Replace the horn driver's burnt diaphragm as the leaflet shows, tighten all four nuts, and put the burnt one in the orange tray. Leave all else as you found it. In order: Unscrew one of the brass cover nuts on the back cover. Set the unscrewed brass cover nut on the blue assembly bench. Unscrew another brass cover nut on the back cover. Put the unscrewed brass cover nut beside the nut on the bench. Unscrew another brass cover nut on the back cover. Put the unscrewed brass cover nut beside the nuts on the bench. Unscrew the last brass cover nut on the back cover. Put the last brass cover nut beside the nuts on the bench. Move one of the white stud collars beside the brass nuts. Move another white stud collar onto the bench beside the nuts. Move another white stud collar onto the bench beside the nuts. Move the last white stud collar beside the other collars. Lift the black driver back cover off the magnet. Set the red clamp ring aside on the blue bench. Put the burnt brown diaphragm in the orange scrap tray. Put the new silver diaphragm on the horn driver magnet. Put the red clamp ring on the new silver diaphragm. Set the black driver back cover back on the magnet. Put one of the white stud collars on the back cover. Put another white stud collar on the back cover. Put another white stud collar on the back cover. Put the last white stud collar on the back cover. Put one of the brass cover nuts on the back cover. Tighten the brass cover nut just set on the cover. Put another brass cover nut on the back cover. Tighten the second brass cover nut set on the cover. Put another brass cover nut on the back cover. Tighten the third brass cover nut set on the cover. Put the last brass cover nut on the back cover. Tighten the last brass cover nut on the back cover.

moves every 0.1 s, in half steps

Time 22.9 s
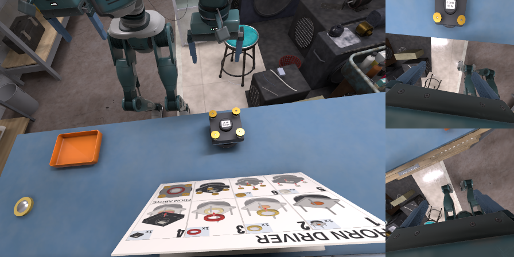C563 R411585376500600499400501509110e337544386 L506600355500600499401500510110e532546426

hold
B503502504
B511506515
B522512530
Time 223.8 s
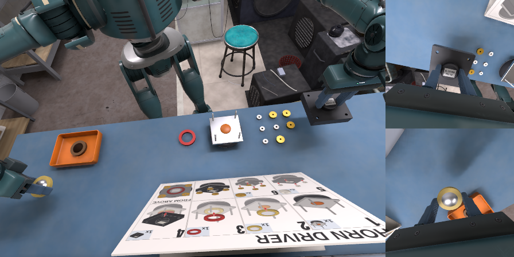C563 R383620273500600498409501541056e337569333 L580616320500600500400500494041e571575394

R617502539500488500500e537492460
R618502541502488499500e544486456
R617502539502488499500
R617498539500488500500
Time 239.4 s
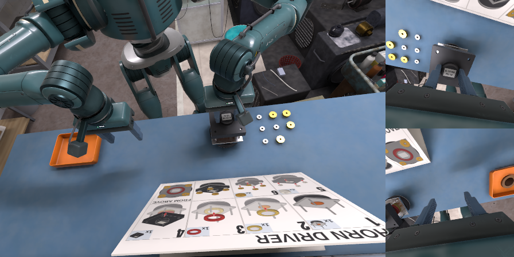C563 R445607300500600498400500495067e370560310 L512619316500600500400500494041e557578374

L498512501
L498512501
L500510500
L500510500
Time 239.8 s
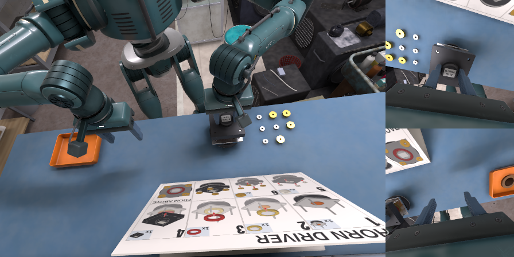C563 R445607300500600498400500495067e370560310 L512621316500600500400500494041e557579374

L500512500
L500512500
L500510500
L500510500
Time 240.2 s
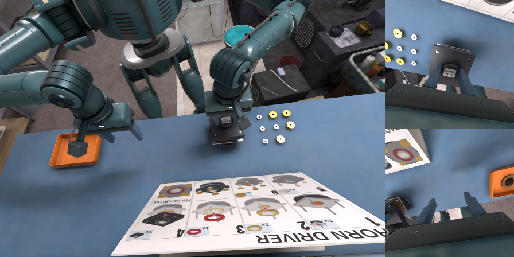C563 R445607300500600498400500495067e370560310 L512624316500600500400500494041e557580374

L500510500
L500512500
L500512500
L501510502
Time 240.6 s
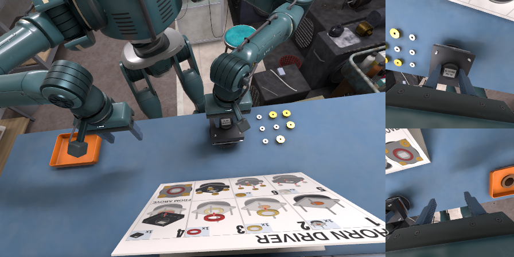C563 R445607300500600498400500495067e370560310 L512627316500600500400500494041e557582375

L501510502
L500510500
L500512500
L500510500
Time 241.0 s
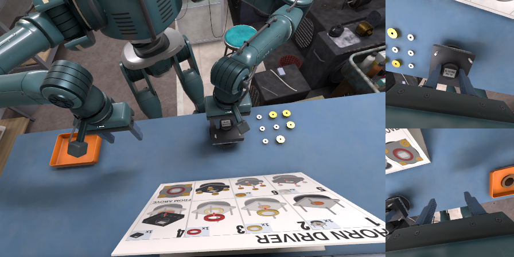C563 R445607300500600498400500495067e370560310 L512629316500600500400500494041e557583375

L500506500
hold
hold
L500502500500502500515
hold
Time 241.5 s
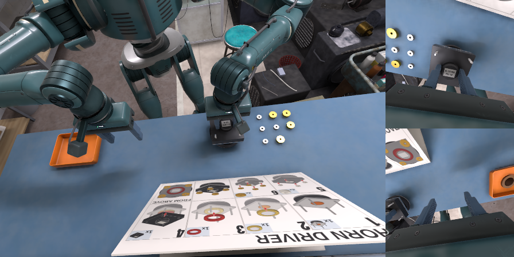C563 R445607300500600498400500495067e370560310 L512629316500600500400500495046e557583375

L500500500500500500500
hold
L500498500
L500494500
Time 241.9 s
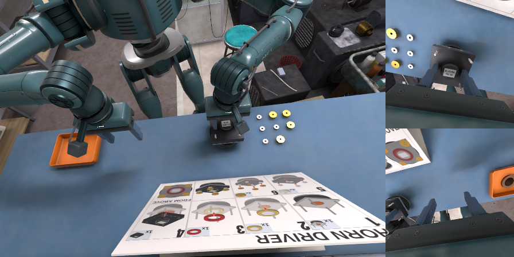C563 R445607300500600498400500495067e370560310 L512629316500600500400500495056e557583375

L500486500
L500476500e502480499
L506470501500500500471
L530470502
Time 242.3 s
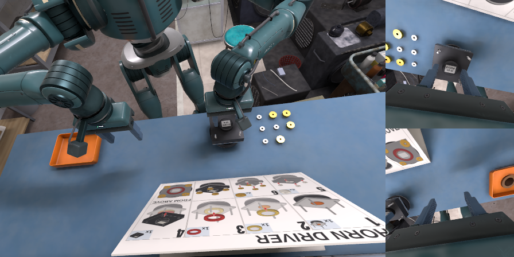C563 R444607300500600498400500495067e370560310 L513624316500600499400500495048e558580375

L559478503
L590490507
R500500500 L604504508
L596528507
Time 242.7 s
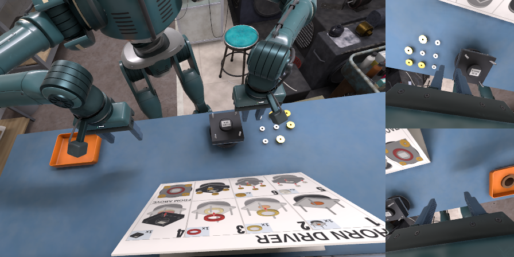C563 R445607300500600498400500495067e370560310 L532623317500600499400500495027e564579383

L578552507
L551572505
L528574503
L511558501
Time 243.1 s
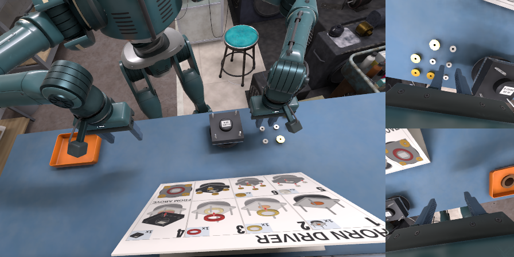C563 R445607300500600498400500495067e370560310 L542637318500600500400500495027e567585388

L504538499e500510503
L503520500
L500508500
hold
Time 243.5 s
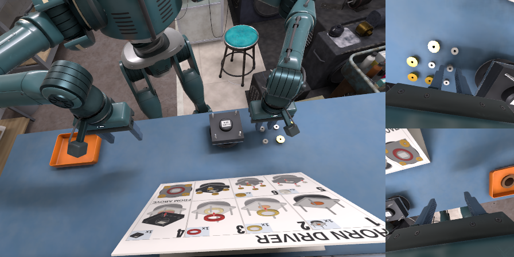C563 R444607300500600498400500495067e370560310 L542641318500600500400500495027e567586389

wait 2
L500502500
L500506500
L500510500
L500512500
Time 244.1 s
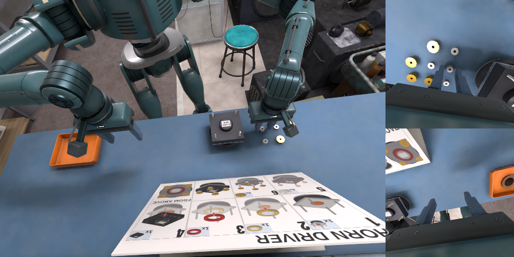C563 R444607300500600498400500495067e370560310 L542643318500600500400500495027e567587389

L500512500
L500512500
L498508501
hold
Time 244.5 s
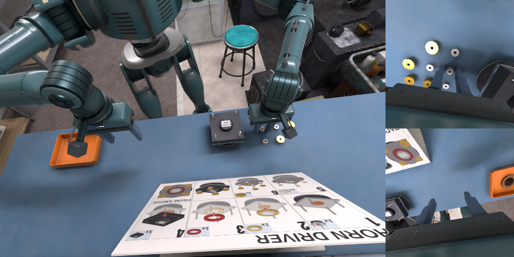C563 R444607300500600498400500495067e370560310 L542645318500600500400500495027e567588389

L500500500
hold
L500500500500500500482
L500500500
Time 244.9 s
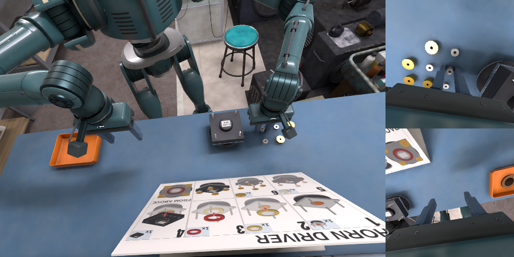C563 R444607300500600498400500495067e370560310 L542645318500600500400500495018e567588389

hold
hold
hold
hold
L500488500
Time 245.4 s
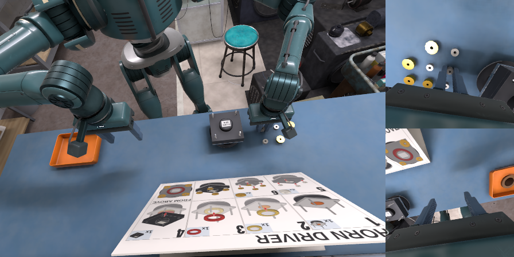C563 R444607300500600498400500495067e370560310 L542645318500600500400500495015e567588389

L500472500500496500500
L498456501500480500500
L494446502500458500500
L481430505500436500500
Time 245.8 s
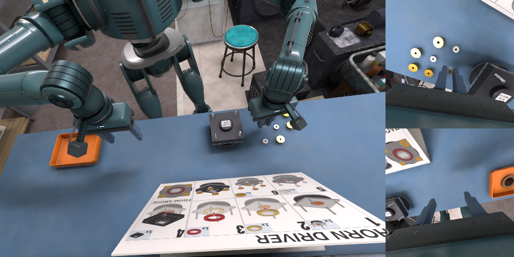C563 R445607300500600498400500495067e370560310 L541635318500600499404500473015e567585389

L463424512500420500500e500468490
L443432518500412500500
L429452524502410499500
L431472523501410502500
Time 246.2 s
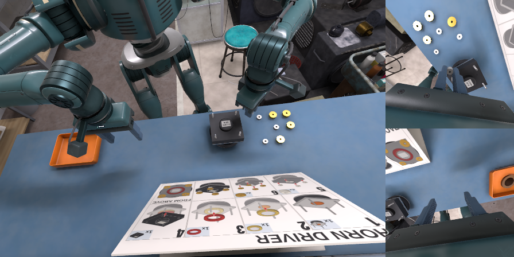C563 R444607300500600498400500495067e370560310 L531622322501600499433500425015e567580386

L441488519501414502500
L457502514501428502500
L475508507500444500500e496504495
L490508503500466500500e499500498
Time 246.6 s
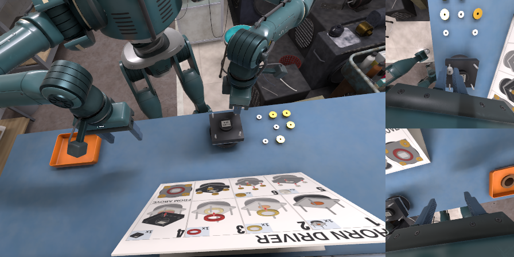C563 R444607300500600498400500495067e370560310 L521622325500600500484500401015e565581384

L496506501500486500500
L498504501500496500500
hold
hold
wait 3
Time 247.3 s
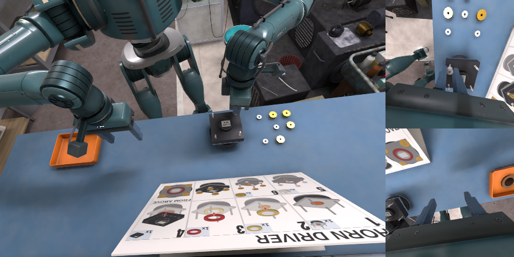C563 R444607300500600498400500495067e370560310 L520622326500600500488500401015e565581384

L502504499
L502506499
L500510500
L500512500
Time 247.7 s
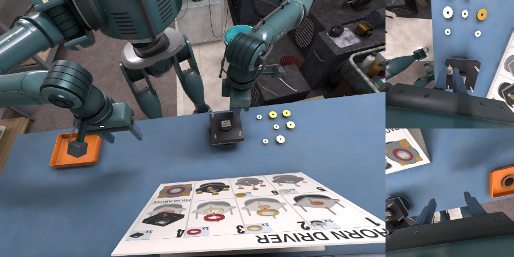C563 R444607300500600498400500495067e370560310 L521624325500600500488500401015e565582384

L500512500
L500510500
L500510500
L500512500
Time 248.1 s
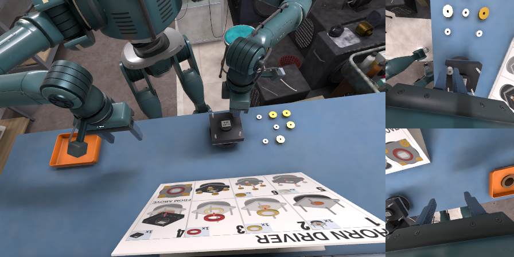C563 R444607300500600498400500495067e370560310 L521626325500600500488500401015e565583385

L500512500
L500512500
L500512500
L500510500
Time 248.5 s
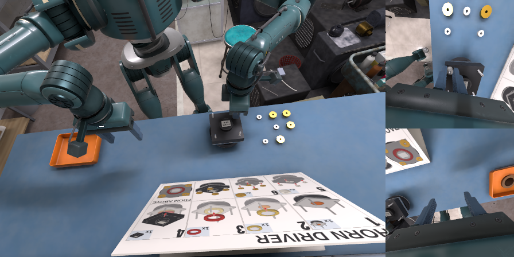C563 R444607300500600498400500495067e370560310 L521629325500600500488500401015e565585385

hold
hold
L500500500500500500512
hold
hold
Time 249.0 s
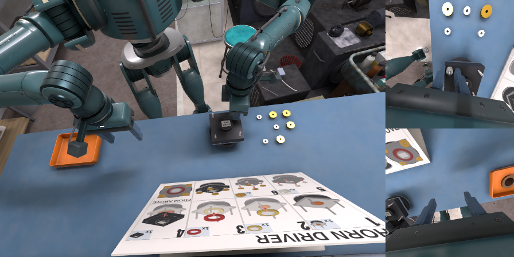C563 R444607300500600498400500495067e370560310 L521629325500600500488500401027e565585385

hold
L500498500
L500492500
L500482500
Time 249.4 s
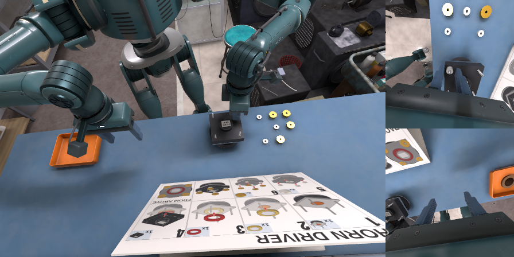C563 R444607300500600498400500495067e370560310 L521629325500600500488500401027e565585385

L500472500
L508470501
L529474505
L553482508
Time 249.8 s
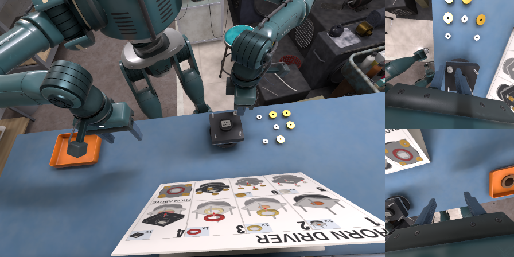C563 R444607300500600498400500495067e370560310 L523623326500600500488500401027e566582386

L570494513
L573514513
L561542512
L543564509e512516531
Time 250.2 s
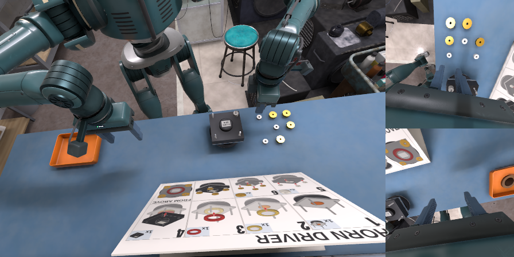C563 R445607300500600498400500495067e370560310 L539628329500600500488500401027e571583395

L528572506
L514564501
L504548502
L501530502
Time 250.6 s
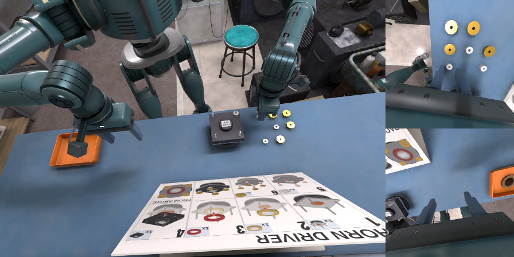C563 R444607300500600498400500495067e370560310 L542639329500600500488500401027e571587398

L500516500
hold
hold
L500500500
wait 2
L500502500
L500506500
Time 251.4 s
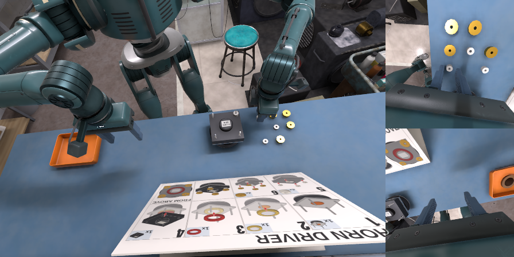C563 R444607300500600498400500495067e370560310 L542641329500600500488500401027e571588398

L500510500
L500512500
L500512500
L500512500
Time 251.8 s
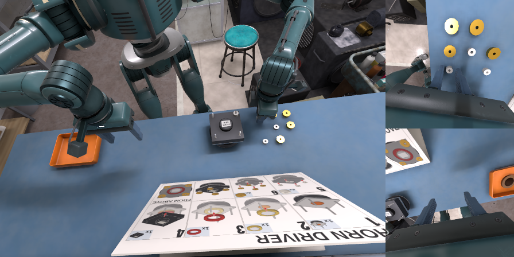C563 R444607300500600498400500495067e370560310 L542644329500600500488500401027e571589398

L500508500
L500504500
hold
hold
hold
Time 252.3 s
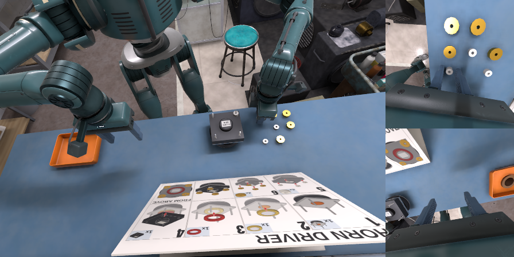C563 R444607300500600498400500495067e370560310 L542645329500600500488500401027e571590398

L500500500500500500482
hold
hold
hold
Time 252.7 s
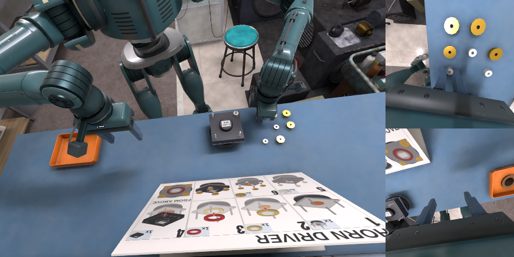C563 R444607300500600498400500495067e370560310 L542645329500600500488500401015e571590398

hold
L500500500500500500494
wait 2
L500486500
L499472498500502500500
L496454498500514500500
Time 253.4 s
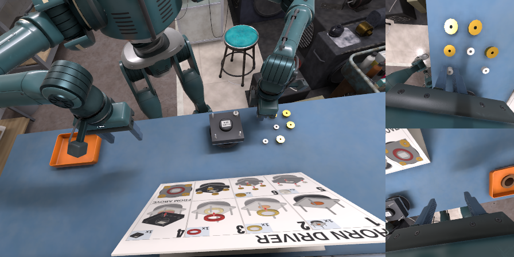C563 R444607300500600498400500495067e370560310 L542641329500600500486500401014e571589398

L491438495500530500500
L475422485500546500500
L456416471500556500500e485462456
L432432457501562502500e469466433
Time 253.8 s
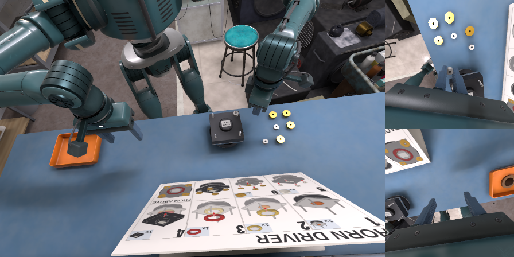C563 R445607300500600498400500495067e370560310 L536626326500600499457499410014e570582392

L412458448501562502500e454480421
L400482440500562500500e441488414
L403494440499562498500e437492422
L416502447500562500500e440494435
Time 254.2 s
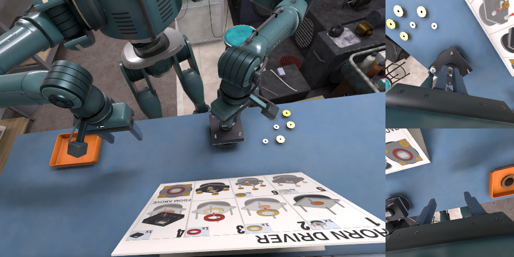C563 R444607300500600498400500495067e370560310 L513621312500600500417500444014e557579375

L432504457498560501500
L450506471498552501500
L469506481498538501500
L485506491500522500500
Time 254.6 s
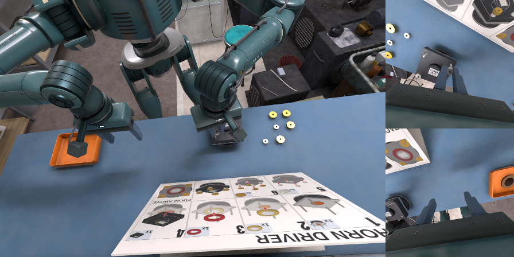C563 R444607300500600498400500495067e370560310 L504622307499600500403499475014e549578367

L495504497500510500500
hold
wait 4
L500502500
L498504501
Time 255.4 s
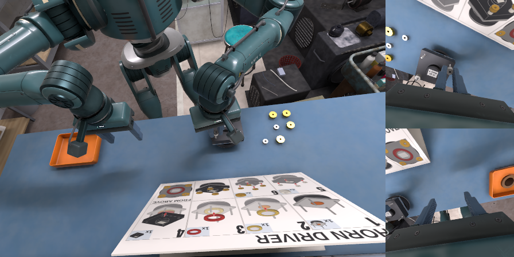C563 R444607300500600498400500495067e370560310 L504622306499600500403499477014e548579366

L498506501
L498508501
L500510500
L500512500
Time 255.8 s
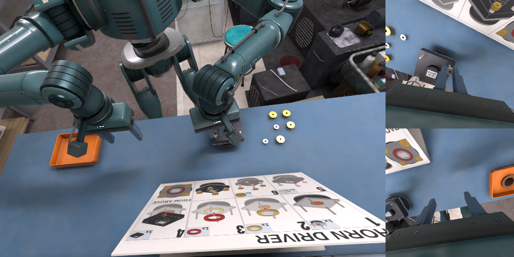C563 R444607300500600498400500495067e370560310 L503624307499600500403499477014e548580366

L500512500
L500512500
L500512500
L500512500
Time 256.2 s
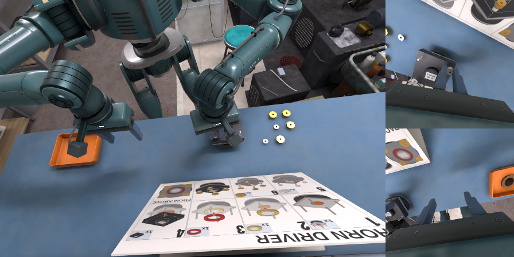C563 R444607300500600498400500495067e370560310 L503626307500600500403500477014e548581366

L500512500
L500512500
L500510500
hold
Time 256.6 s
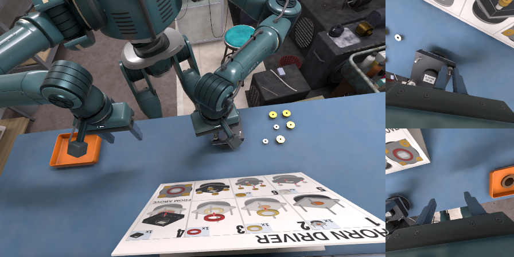C563 R444607300500600498400500495067e370560310 L503629307499600500403499477014e548582366

L500502500
hold
hold
L500500500500500500512
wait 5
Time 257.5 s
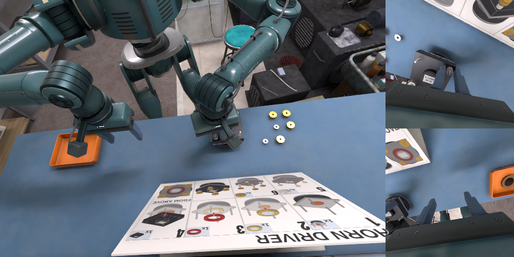C563 R444607300500600498400500495067e370560310 L503629307500600500403500477026e548582367

hold
hold
L500496500
L500490500
L500482500
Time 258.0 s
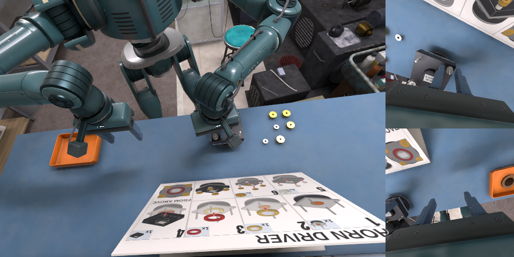C563 R444607300500600498400500495067e370560310 L503628307500600500403500477026e548582366

L500472500
L513468500
L536476499
L564484500
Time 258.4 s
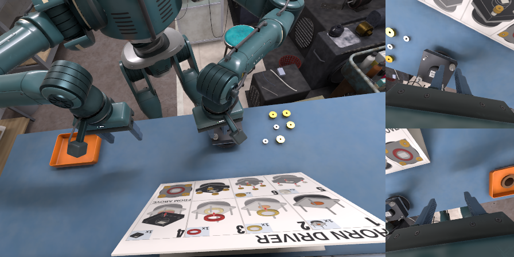C563 R444607300500600498400500495067e370560310 L507623307500600500403500477026e549579367

L591490501e538486531
L607500501
L612510502
L602528502
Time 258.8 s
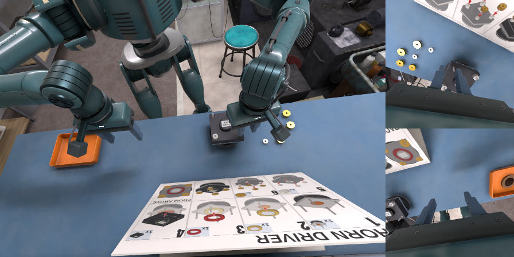C563 R444607300500600498400500495067e370560310 L528622306499600500403499477026e558578375

L585550500
L560564501
L534568501
L516558500
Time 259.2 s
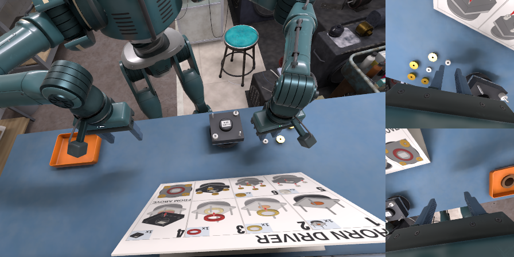C563 R445607300500600498400500495067e370560310 L542635306499600500403499477026e561584379

L506542501
L503524500
L500512500
L500504500
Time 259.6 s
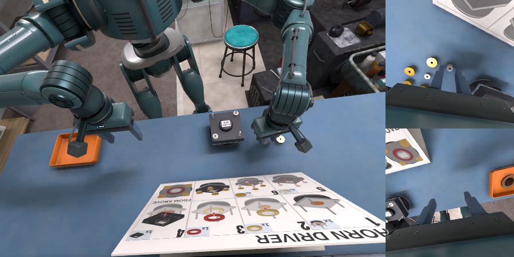C563 R444607300500600498400500495067e370560310 L543641306500600500403500477026e561587379

hold
hold
L500502500
L500508500
L500512500
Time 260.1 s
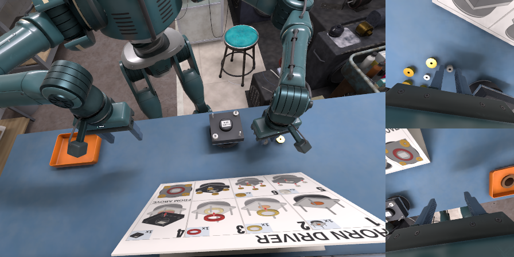C563 R444607300500600498400500495067e370560310 L543642306500600500403500477026e560587379

L500512500
L500510500e500498500
L500510500e500498500
L500508500
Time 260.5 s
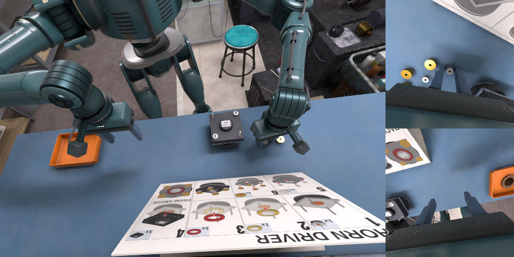C563 R444607300500600498400500495067e370560310 L543645306500600500403500477026e560587379

hold
hold
hold
L500498500500500500482
hold
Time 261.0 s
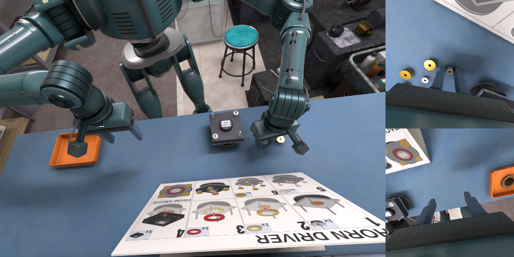C563 R444607300500600498400500495067e370560310 L543645306500600500403500477018e560588379

L500500500
hold
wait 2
L500488500
L500472500
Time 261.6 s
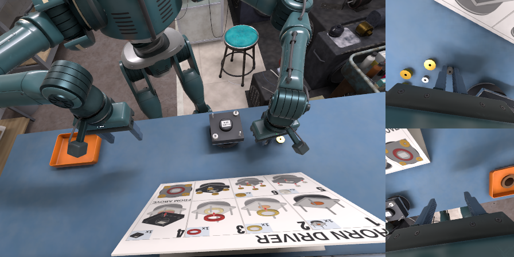C563 R444607300500600498400500495067e370560310 L543645307500600500403500477014e560587379

L497448500
L487430500
L464416501
L440416502e491460482
